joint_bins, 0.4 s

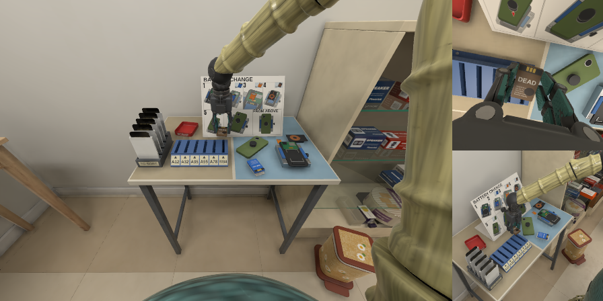R joints 149 8 26 101 -27 -53 47, 737 -70 112, 7 -2 -100, -22 -98 1, 45. Torso joints 458. Base. Camera 136 -11 468, 77 -10 -63, -12 -99 0

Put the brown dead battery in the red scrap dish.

107 104 139 86 139 112 136 81 128 128 128 128
